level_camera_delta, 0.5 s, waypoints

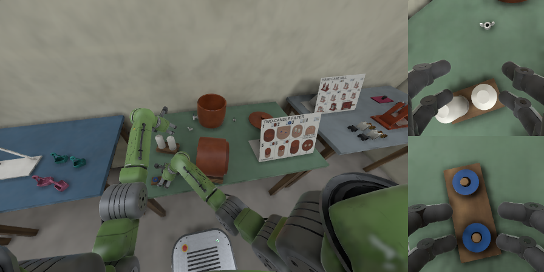R -240 779 327, -53 85 3, 6 0 100, 41, tips 18 -29 130, 18 28 130, -18 28 130, -18 -28 130. L -207 578 555, 17 80 58, 86 17 -48, 53, tips 18 34 147, 18 -35 147, -18 -34 147, -18 35 147. Base. Head -10 50. Camera 803, 0 77 64, 100 0 0

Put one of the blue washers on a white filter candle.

R500500500500500500486t500507500i500492500m500492500r500508500 L500500500500500500501t500500500i500500500m500500500r500500500 B500500500
